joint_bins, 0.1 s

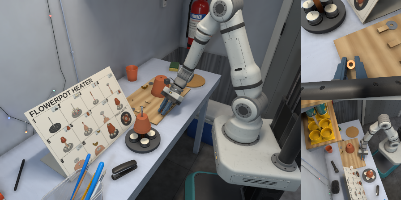R joints 37 22 140 78 42 27, 433 -95 828, 47 48 -75, 71 -70 0, 17. Torso joints 410. Camera 366 763 1500, 12 -81 -57, -99 -15 0

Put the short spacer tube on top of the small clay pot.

125 122 126 122 129 140 28 128
